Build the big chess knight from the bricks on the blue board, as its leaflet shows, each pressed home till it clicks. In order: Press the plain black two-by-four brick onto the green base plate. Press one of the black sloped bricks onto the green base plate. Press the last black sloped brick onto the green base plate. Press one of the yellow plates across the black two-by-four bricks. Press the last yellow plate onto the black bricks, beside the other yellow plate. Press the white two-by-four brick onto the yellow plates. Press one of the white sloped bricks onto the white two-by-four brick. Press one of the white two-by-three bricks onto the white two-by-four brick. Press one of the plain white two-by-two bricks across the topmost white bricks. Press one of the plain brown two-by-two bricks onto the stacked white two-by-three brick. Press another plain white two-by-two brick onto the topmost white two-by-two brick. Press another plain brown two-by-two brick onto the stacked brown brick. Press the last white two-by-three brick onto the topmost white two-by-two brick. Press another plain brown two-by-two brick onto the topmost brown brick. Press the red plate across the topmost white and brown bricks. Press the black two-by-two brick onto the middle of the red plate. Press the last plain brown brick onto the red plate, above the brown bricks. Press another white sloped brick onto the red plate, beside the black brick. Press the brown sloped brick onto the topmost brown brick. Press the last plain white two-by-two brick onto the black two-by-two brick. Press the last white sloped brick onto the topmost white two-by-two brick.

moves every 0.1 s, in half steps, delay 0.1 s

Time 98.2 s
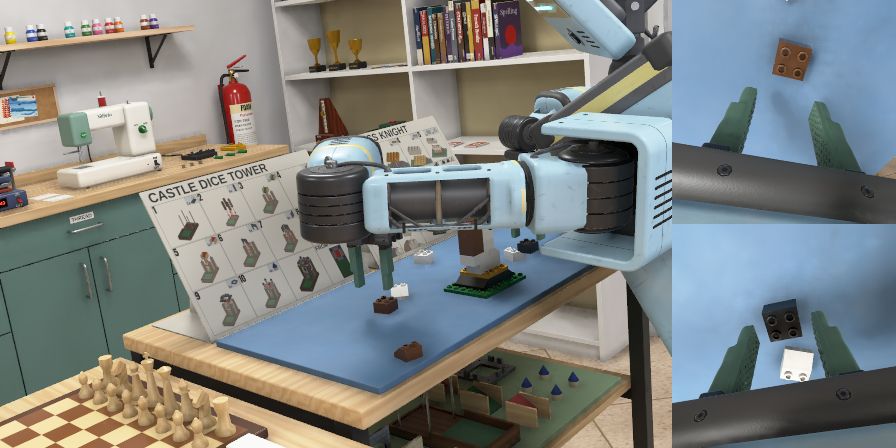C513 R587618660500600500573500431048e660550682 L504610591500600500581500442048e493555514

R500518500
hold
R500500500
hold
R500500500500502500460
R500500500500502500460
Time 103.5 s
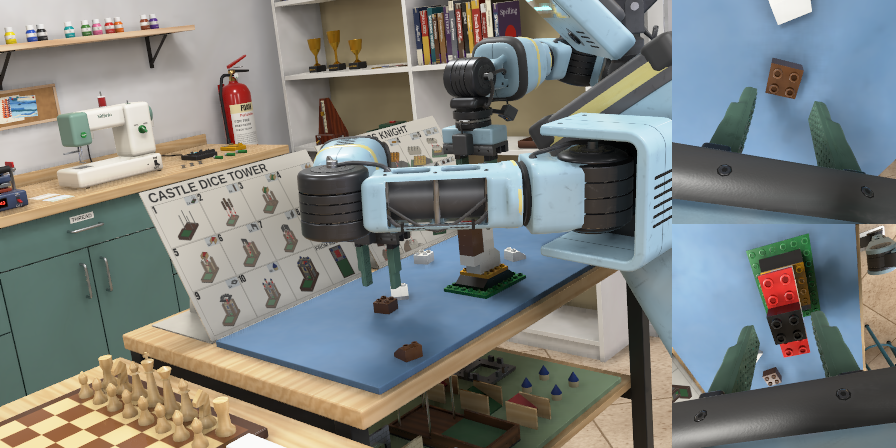C513 R558582617500600500567500426048e619528662 L508611595500600500581500441048e493555519

R554546581500524500500e574518548 L506510508
R552574578500524500500
R549584577500524500500
R546588574500522500500
R543590566500522500500
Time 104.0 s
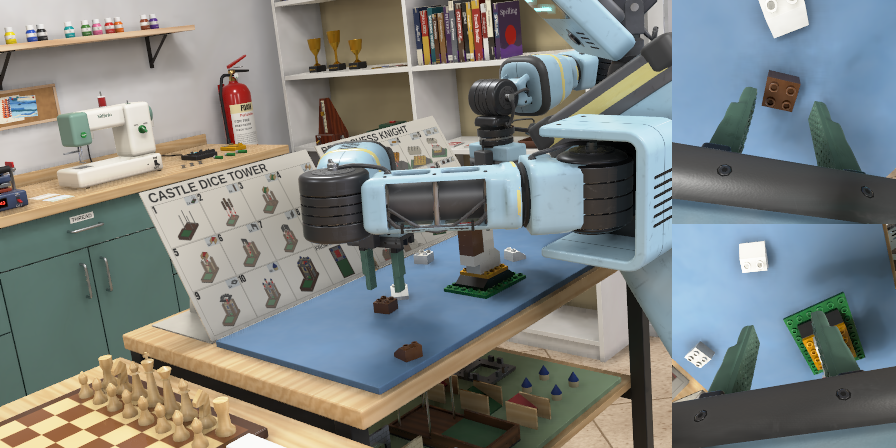C513 R572598639500600500549500413048e638534674 L509613596500600500581500442048e493557521

R536580552500518500500
R524560535500512500500
R513536520e513514505
hold
hold
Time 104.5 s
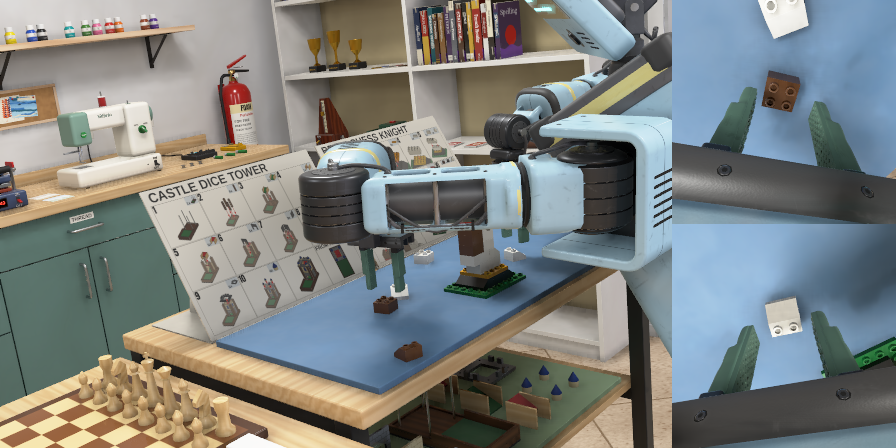C513 R579614650500600500539500408048e648545680 L509613596500600500581500441048e493557521

R500500500
hold
L500512500
L497530503500502500500
L495540504
L496538502
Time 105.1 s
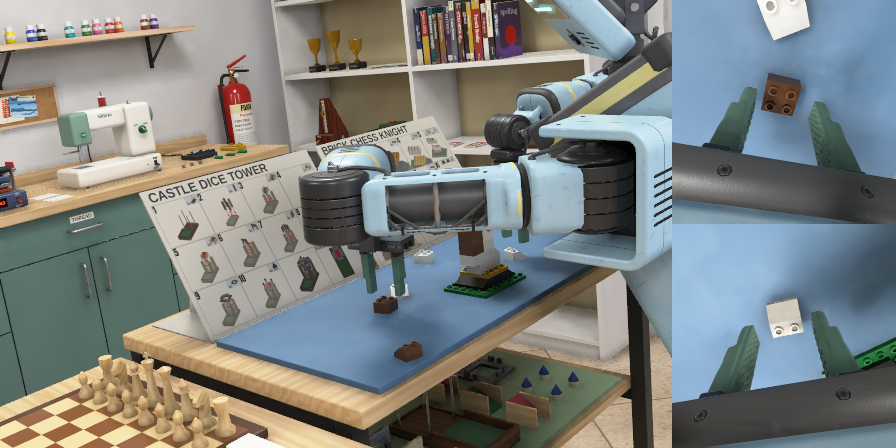C513 R579614650500600500539500408048e648544680 L509616597500600500581500441048e493558521

L500526500
hold
L500502500
hold
hold
L500500500500500500460
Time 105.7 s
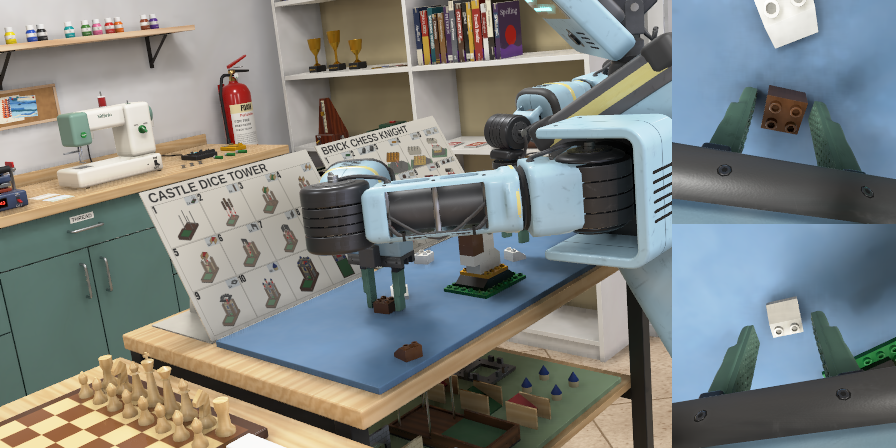C513 R579614650500600500539500408048e648544680 L509622597500600500581500441048e493561521

L500500500500500500460
L500500500500500500460
hold
L502488499e500486500
L504466500
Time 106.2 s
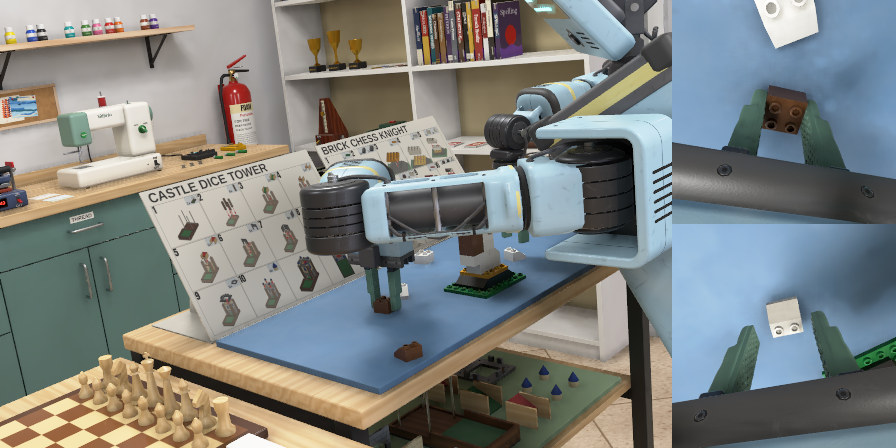C513 R579614650500600500539500408048e648544680 L509622597500600500581500441031e493561521

L520442506500504500500
L545424513500508500500
L566414521500510500500
L577414525500510500500e514452546
L583420524500510500500
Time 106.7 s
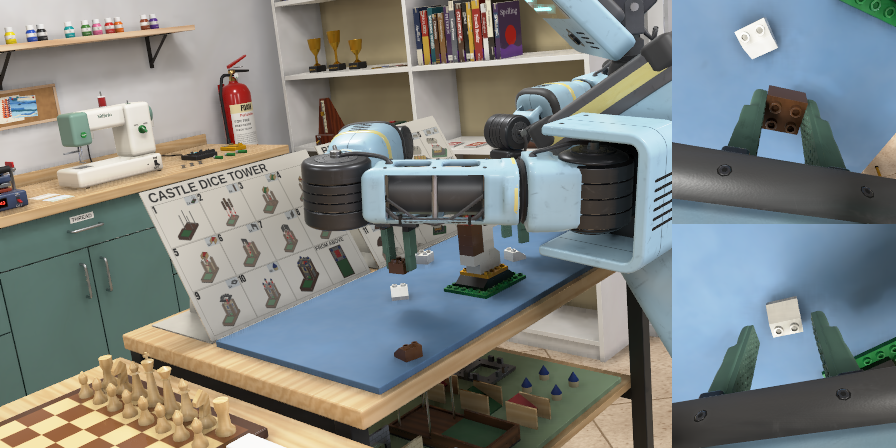C513 R579614650500600500539500408048e648544680 L520603600500600501577501436031e494553526

L586424525499510498500
L588430525499510498500
L591434527500512500500
L583452524500510500500e534462557
L563480518e528476544
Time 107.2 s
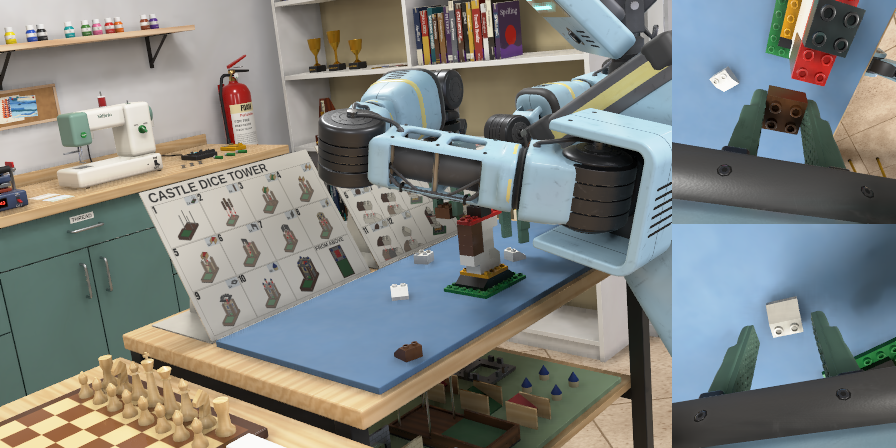C513 R579614650500600500539500408048e648544680 L544584607500600500570501429031e501541541

L537506510500502500500e513498525
L515524504e503510512
L503524501
L500514500
hold
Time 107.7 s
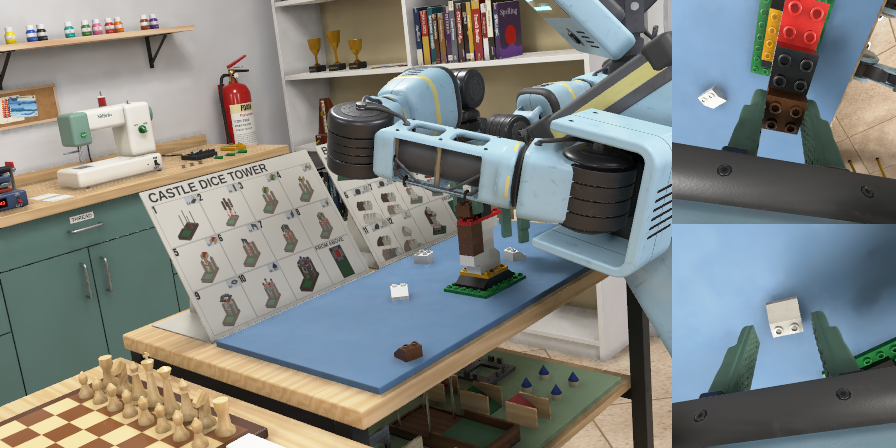C513 R579614650500600500539500408048e648544680 L551587609500600500569500428031e504539548

hold
R495522498 L500506500
R490542498 L500510500
R493544499 L502508504
R497532499 L502504505
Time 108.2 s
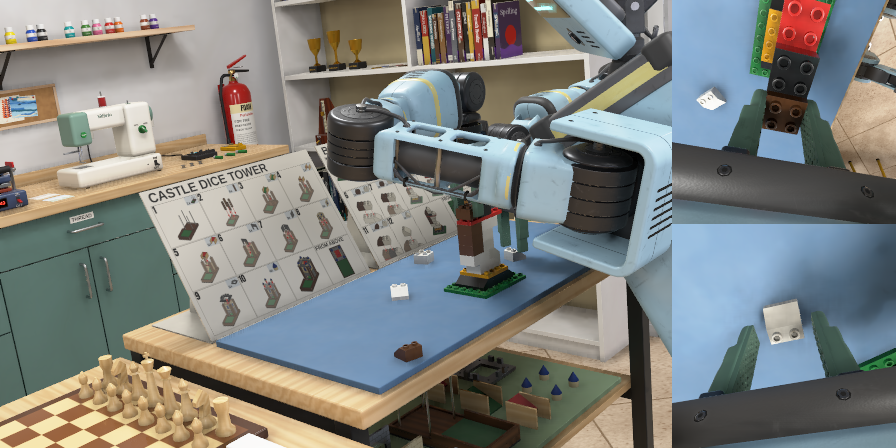C513 R577620649500600500539500408048e647547680 L551588609500600500569500428031e504540548

R500518500 L500504504
L496502502
L497502499
L500504496
L501514497
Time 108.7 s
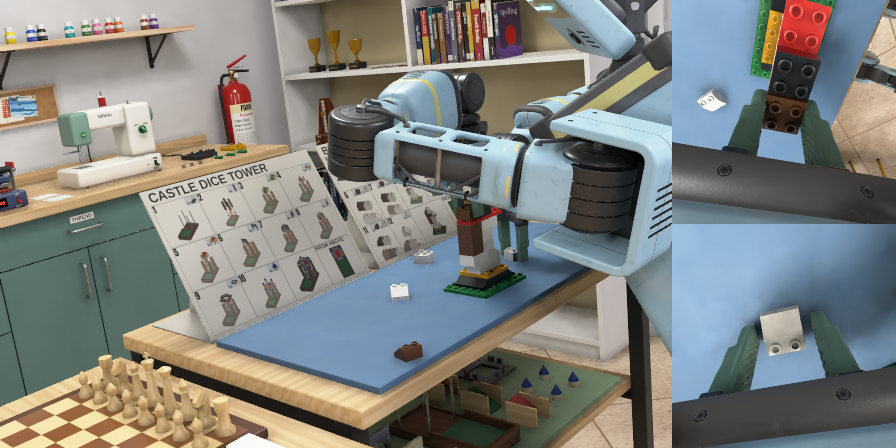C513 R577623649500600500539500408048e646549680 L551588609500600500569500428031e504541548

L502524499
L500522500
L500518500
L500512500
L500504500
L500502500
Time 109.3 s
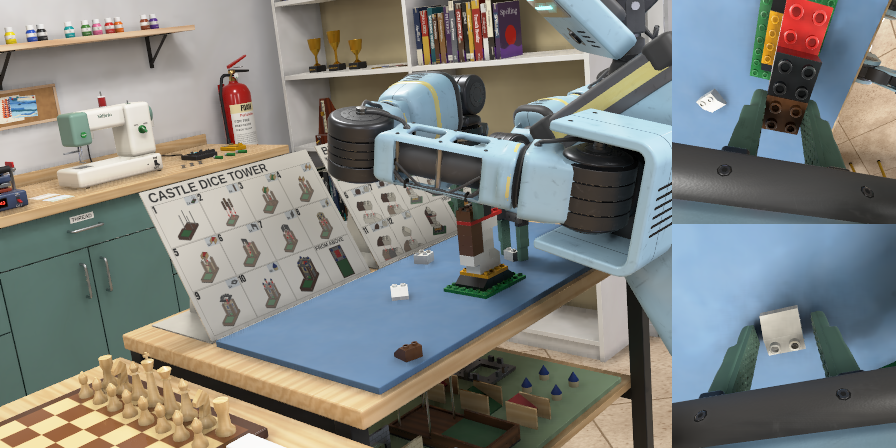C513 R577623649500600500539500408048e646549680 L551589609500600501569501428031e504541548

hold
hold
R500500500500500500460 L500502500499500498517
R500500500500500500460
R500500500500500500460
R500500500500500500467
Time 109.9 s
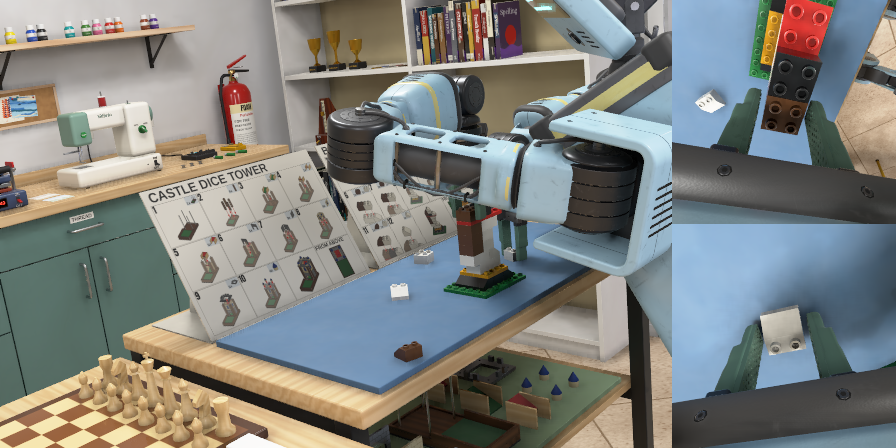C513 R577623649500600500539500408033e646549680 L551589609500600500569500428047e504542548

hold
hold
R499486498500498500500 L499486498500502500500
R498460496500496500500 L498458496500504500500
R491430484500490500500 L488452477500518500500e497472477
R482406464499480498500e477446484 L470472443500542500500
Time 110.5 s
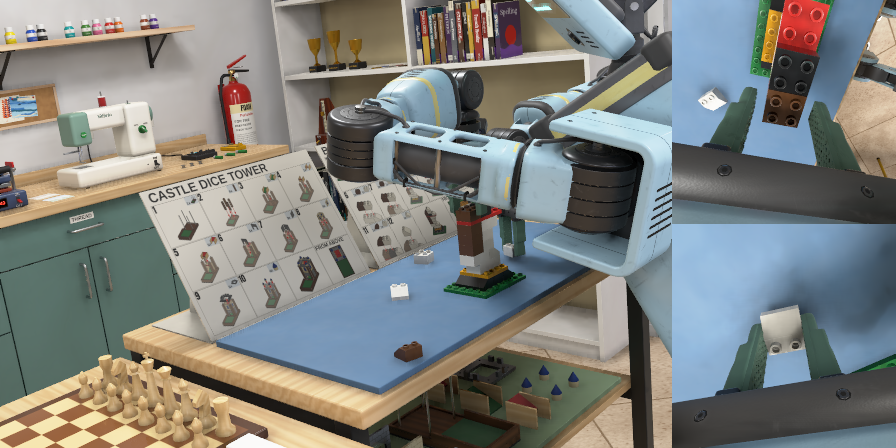C513 R577619649500600500540500408031e646547680 L551585609500600500568500427048e504540548

R471394445501474497500 L454500417500558500500
R464394433502474499500 L449518411500564500500
R461404428500474500500 L453530414500564500500
R459410422497472499500 L454536416498564501500
R460434424499476498500 L454540416498564501500
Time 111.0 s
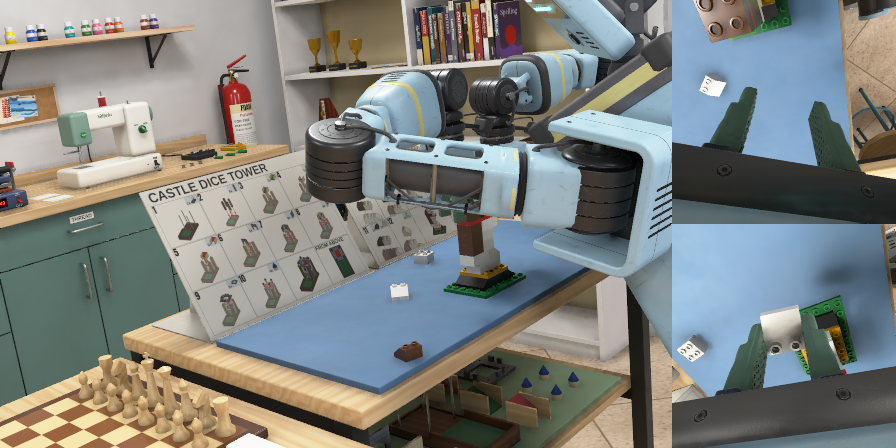C513 R569592634500600501559501419031e636533673 L540585589500600501523501403048e495544527

R464472435500484500500 L454542416500566500500e489538396
R475506459500490500500 L454544417500566500500e498530392
R491526484 L456544421498564501500
R499526498 L455546419498564501500
R501514502 L456546421500564500500
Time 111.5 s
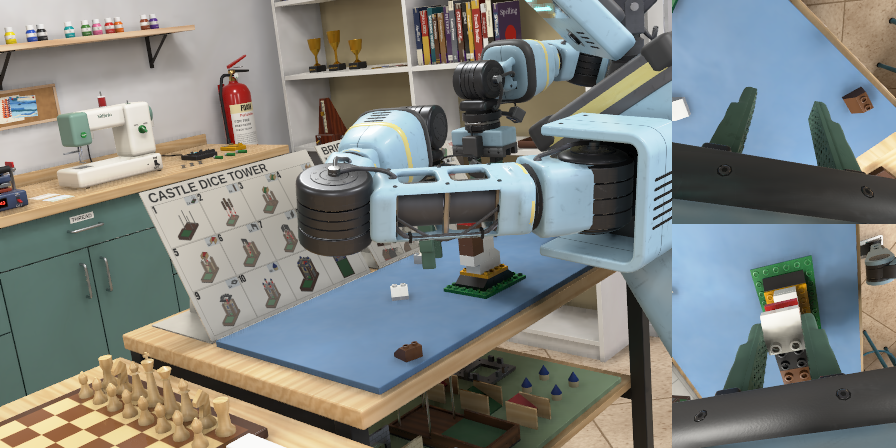C513 R562586620501600500570500429031e624530666 L527597566500600500463500407048e493555498

L456548421500564500500
L456550421500564500500
L463548431500554500500
R500500500 L473540449501536502500
L484526470499520503500
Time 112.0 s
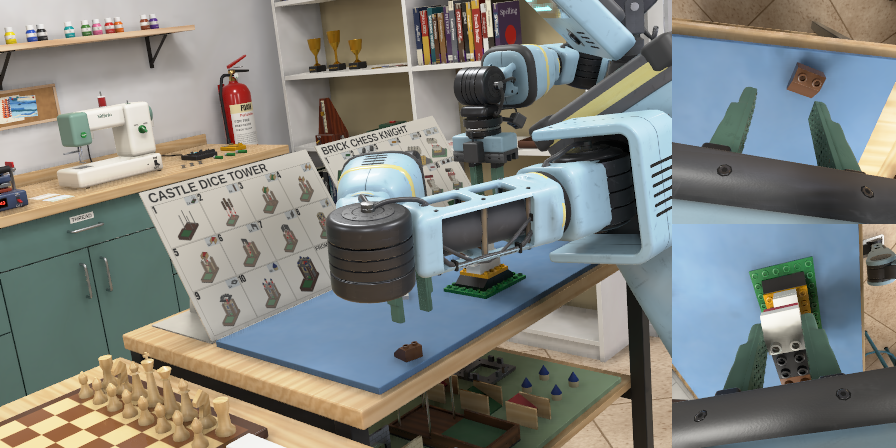C513 R562588620500600500570500429031e624530666 L516610545501600500418501442048e503560469

L492512488498508501500
L497502499
hold
hold
hold
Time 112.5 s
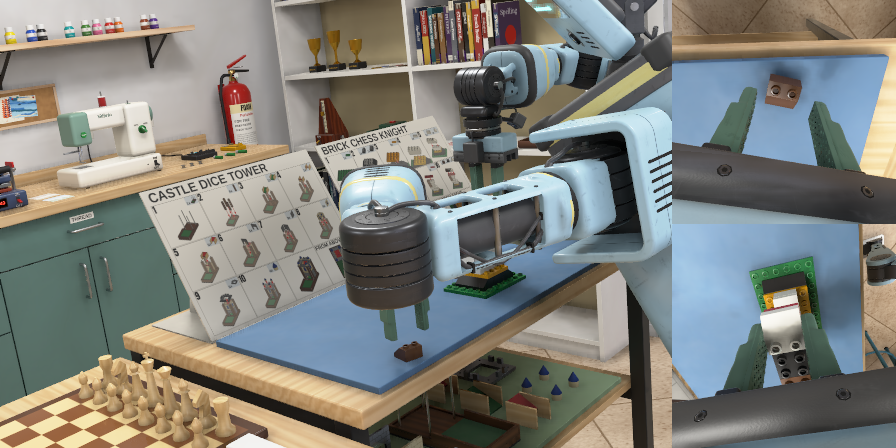C513 R562588620501600500570500429031e624530666 L514613541500600500413500450048e506561464

R497506499e502496499 L501522502
R496510500 L500542504
R496508495 L499544503
R497506493 L498532501
R500506496498500501500 L500518500
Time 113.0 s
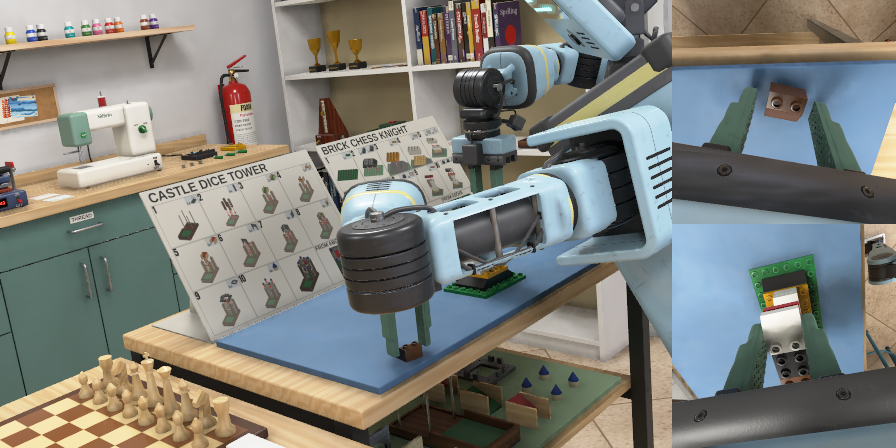C513 R561589620500600500570500428031e623530665 L514621542500600500413500450048e505563465

R504504498 L500506500
R503504501
R500506504
R499516503
R500524500
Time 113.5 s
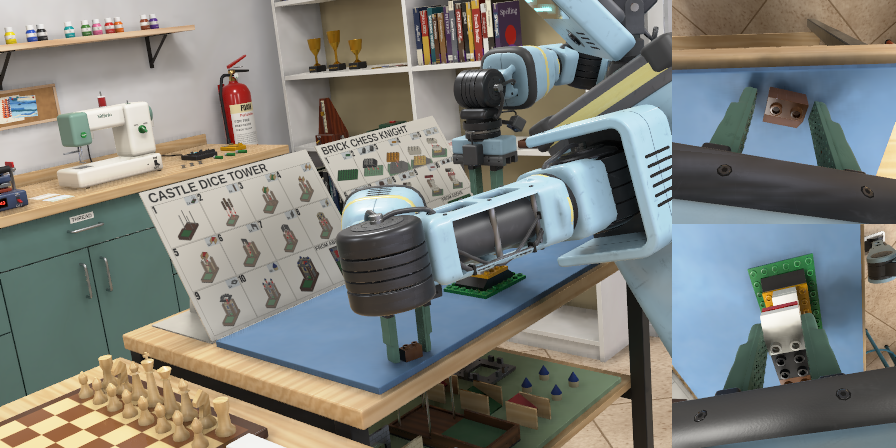C513 R561589620500600499570500428031e624530666 L514622542500600500413500450048e505563465

R500522500
hold
R500512500
R500506500
R500504500
hold
